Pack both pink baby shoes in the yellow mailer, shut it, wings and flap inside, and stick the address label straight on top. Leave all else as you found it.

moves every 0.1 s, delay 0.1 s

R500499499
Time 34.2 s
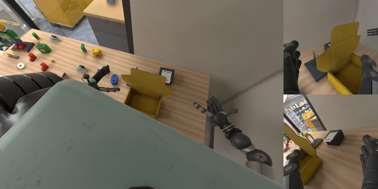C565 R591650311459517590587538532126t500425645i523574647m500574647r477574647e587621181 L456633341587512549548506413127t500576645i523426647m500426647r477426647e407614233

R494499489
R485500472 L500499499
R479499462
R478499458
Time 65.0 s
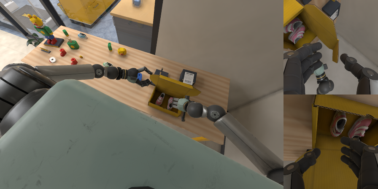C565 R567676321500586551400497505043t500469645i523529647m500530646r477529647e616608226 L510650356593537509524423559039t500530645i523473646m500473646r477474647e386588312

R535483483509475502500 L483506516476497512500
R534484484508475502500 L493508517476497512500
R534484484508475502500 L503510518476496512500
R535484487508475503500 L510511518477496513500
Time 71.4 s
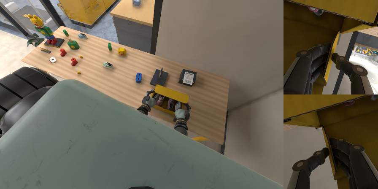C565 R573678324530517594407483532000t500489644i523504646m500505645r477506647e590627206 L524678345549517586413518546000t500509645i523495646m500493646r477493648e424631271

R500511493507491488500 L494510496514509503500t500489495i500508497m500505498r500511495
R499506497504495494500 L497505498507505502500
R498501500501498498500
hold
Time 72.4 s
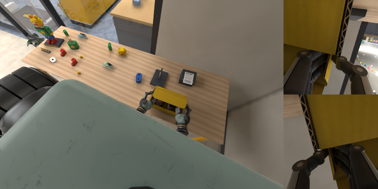C565 R573682321522505597403493522000t500488645i523505647m500506646r477506647e588628207 L522681343556505583417507556000t500509645i523495647m500493646r477493647e424631273

R501500499t500499499i500501499m500501499 Li500509496
R500500496i500502500m500502500r500501500
R498499490t500495500i500506500m500506500r500505500 L500500499
R496498483t500491500i500513501m500510501r500512500
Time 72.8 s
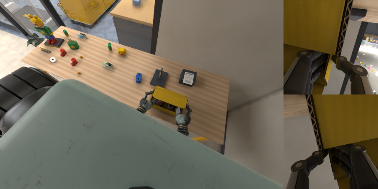C565 R573682319521505598403493522005t500485644i523507646m500508645r477508647e589627205 L522681343556505583417507556000t500509645i523495647m500493646r477493647e424631273

R495498476t500486500i500515500m500513501r500514499e503497488
R494498471t500486500i500516500m500514501r500515500e503496486
R494496470500500502500i500512500m500512501r500511500
R497494473500501507500t500495500
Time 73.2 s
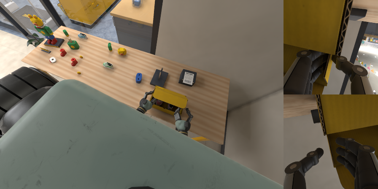C565 R571681308521506598403492522033t500472645i523523646m500523646r477523647e591625198 L522681343556505583417507556000t500510645i523495647m500493646r477493647e424631273

R503490481499503514500t500499500r500504500
R508486488497503522500
R511484492497503526500
R512483494497504527500
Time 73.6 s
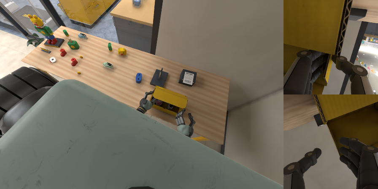C565 R574676302522516596410465527038t500471645i523527647m500526647r477527647e598619190 L522681343556505582417507556000t500510645i523495647m500493646r477493647e424631273

R512483494496504528500
R512483493496504528500
R512482493497504528500e528473491
R512483494497504527500 Lt500489495i500510495m500504498
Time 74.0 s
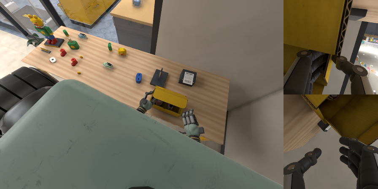C565 R579669299518531593435432535038t500471645i523527647m500526647r477527647e609608185 L522681343556505583417507556000t500510645i523495647m500493646r477493647e424631273

R512484495496504527500
R511483495496504528500
R504481501495503527500
R494479510492502526500
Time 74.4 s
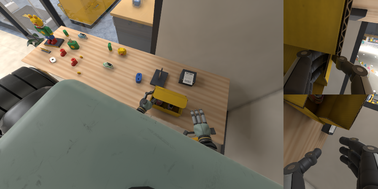C565 R584663297510541591465416542038t500471645i523527647m500526647r477527647e617598183 L522681343556505583417507556000t500510645i523495647m500493646r477493647e424631273

R484477520489502526500
R477476526487502526500
R474476528486501525500
R474476529485500524500
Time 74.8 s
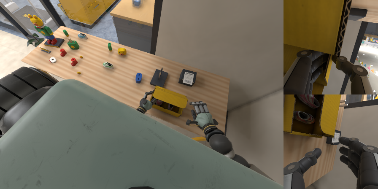C565 R576653307494557582501418557038t500471645i523527647m500526647r477527647e625589187 L522681343556505582417507556000t500510645i523495646m500493646r477493647e424631273

R474478528485501523500
R472482527485501522500
R467489525483502515500e499515564
R461500522481504502500e488520585
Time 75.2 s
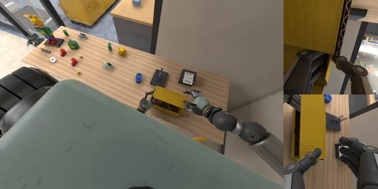C565 R563645319474568569526436573038t500471645i523527647m500526647r477527647e629591205 L522681343556505583417507556000t500510645i523495646m500494646r477493647e423631273

R459508519482504494500
R459513518483504492500
R468517513486503493500e468503576
R484520505493501495500e483500535
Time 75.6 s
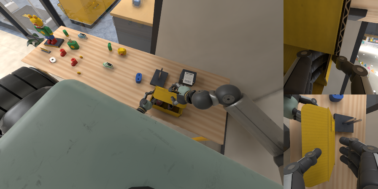C565 R546650327484586549527456585038t500471645i523527647m500526647r477527647e617599248 L522681342556505582417507556000t500510645i523496646m500493646r477493647e424631272

R496522499
R501519497
R501515497
Rt500500501
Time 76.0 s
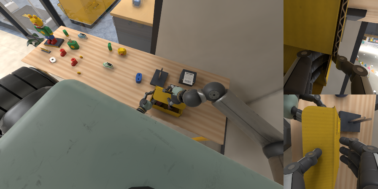C565 R544658328486587548527457586036t500472644i523527647m500526647r477527647e615601248 L522681343556505582417507556000t500510645i523496646m500494646r477493647e423631273

Rt500499501
Rt500498501 Lt500490496
hold
Rt500497501 Lt500494497i500505497m500502499r500507497
L499499500t500499500i500501500m500501500r500501500
L499499501t500501500i500499500m500499500r500499500
Rt500497501 L498499501i500499500
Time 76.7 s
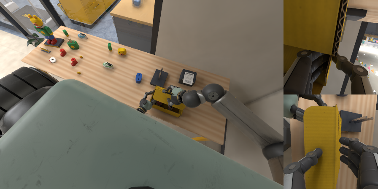C565 R545659327486587547527457586036t500473645i523527647m500526647r477527647e615601248 L522681343556505582417507556000t500511645i523496646m500493646r477492648e424631272

Rt500497501 L497499501t500501500i500499500m500499500r500499500
L496499499i500499500m500499500
Rt500497501 L494499495t500504499i500496499m500496499r500497499
Rt500497501 L490499488t500508499i500489499m500491499r500491498
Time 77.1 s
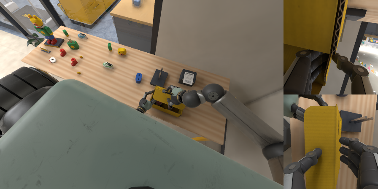C565 R544659327486587547527457586037t500472645i523527647m500526647r477527647e615601248 L521681343556505582417507556004t500512645i523493647m500491647r477489648e422631272

L486499481t500507500i500487499m500490500r500491498
L483498476m500491500r500492498
L480496476500501500500i500496500m500497500r500497499
Rt500498500 L475494480500503503500i500501501m500501500r500501500
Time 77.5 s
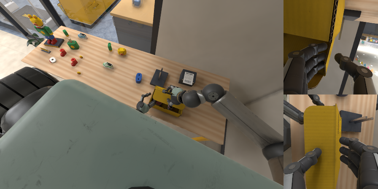C565 R544659327486587547527457586038t500471646i523527647m500526647r477527647e615601248 L516681336556505582417507556019t500518645i523482646m500482646r477481646e418629269

L469491490499508506500r500503500
L460487503498514511500e440463524
R499500500t500499500 L460484514498519515500r500502500e436450534
L473483523499521516500e449448548
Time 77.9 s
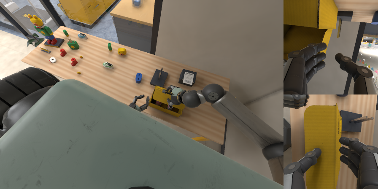C565 R545659327486587547527457586039t500470645i523527647m500526647r477527647e615601248 L500676333567515572427498568019t500519645i523483647m500483646r477482646e392613277

L491485531498522515500
L510489539498521516500
Rt500500499 L522491545498521517500
Rt500501500 L527492546498521516500
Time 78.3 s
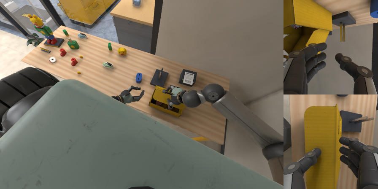C565 R545659327486587547527457586039t500470645i523527647m500526647r477527647e616601247 L500671347581535548455485588019t500519645i523483647m500483646r477483646e385596301

L527492546498521516500
Rt500501500 L527493544497520517500
Rt500501500 L530495538497519516500
Rt500501500 L538499526498517514500
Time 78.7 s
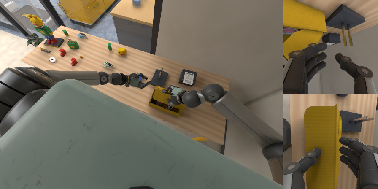C565 R545659327486587547527457586038t500470645i523527647m500526647r477527647e615601247 L510669364581553525483481597019t500519645i523483647m500483646r477483646e392593315

L544505511498514511500
Rt500502500 L549509502499512510500
L551511497499510509500
L552512496499510509500
